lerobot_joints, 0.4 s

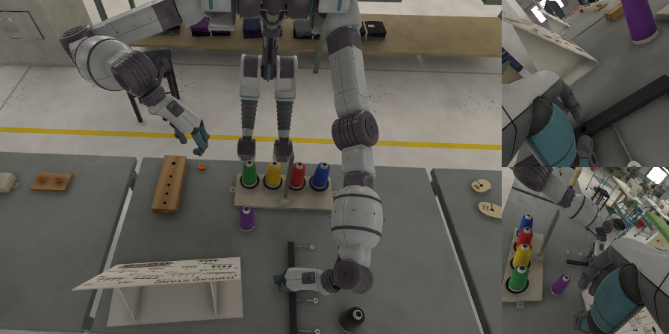R joints 79 67 -45 122 94 -72 -10, 585 -233 1122, -1 1 -100, 50 87 0, 36, tips 21 30 153, 34 86 155, 9 86 154. L joints 82 11 -46 25 91 -76 -93, 885 94 763, 0 -14 -99, 0 99 -14, 13, tips 24 -35 133, 26 -82 135, 8 -54 93. Torso joints 491. Base. Camera 1183 -31 1850, -58 -2 -81, -5 100 0
{"right_j1.pos": 79.1, "right_j2.pos": 66.6, "right_j3.pos": -45.1, "right_j4.pos": 121.6, "right_j5.pos": 94.1, "right_j6.pos": -72.4, "right_j7.pos": -10.3, "right_grip.pos": 30, "right_thumb_x.pos": 21.3, "right_thumb_y.pos": 29.7, "right_thumb_z.pos": 153.1, "right_index_x.pos": 33.9, "right_index_y.pos": 86.0, "right_index_z.pos": 154.9, "right_middle_x.pos": 9.0, "right_middle_y.pos": 86.2, "right_middle_z.pos": 154.1, "left_j1.pos": 82.1, "left_j2.pos": 10.6, "left_j3.pos": -46.3, "left_j4.pos": 25.0, "left_j5.pos": 91.5, "left_j6.pos": -75.9, "left_j7.pos": -93.5, "left_grip.pos": 11, "left_thumb_x.pos": 24.2, "left_thumb_y.pos": -35.0, "left_thumb_z.pos": 132.9, "left_index_x.pos": 26.2, "left_index_y.pos": -81.5, "left_index_z.pos": 134.9, "left_middle_x.pos": 8.2, "left_middle_y.pos": -54.4, "left_middle_z.pos": 93.1, "t1.pos": 490.6, "forward.pos": 0.0, "left.pos": 0.0, "turn_left.pos": 0.0}

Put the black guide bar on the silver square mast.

{"right_j1.pos": 79.1, "right_j2.pos": 66.6, "right_j3.pos": -45.1, "right_j4.pos": 121.6, "right_j5.pos": 94.1, "right_j6.pos": -72.5, "right_j7.pos": -10.3, "right_grip.pos": 30, "right_thumb_x.pos": 21.9, "right_thumb_y.pos": 29.8, "right_thumb_z.pos": 153.0, "right_index_x.pos": 33.9, "right_index_y.pos": 85.9, "right_index_z.pos": 154.9, "right_middle_x.pos": 9.0, "right_middle_y.pos": 86.2, "right_middle_z.pos": 154.1, "left_j1.pos": 82.2, "left_j2.pos": 10.2, "left_j3.pos": -46.2, "left_j4.pos": 24.0, "left_j5.pos": 91.5, "left_j6.pos": -75.8, "left_j7.pos": -94.1, "left_grip.pos": 10, "left_thumb_x.pos": 24.0, "left_thumb_y.pos": -34.9, "left_thumb_z.pos": 132.2, "left_index_x.pos": 26.1, "left_index_y.pos": -81.7, "left_index_z.pos": 134.9, "left_middle_x.pos": 8.1, "left_middle_y.pos": -54.4, "left_middle_z.pos": 93.2, "t1.pos": 490.6, "forward.pos": 0.0, "left.pos": 0.0, "turn_left.pos": 0.0}
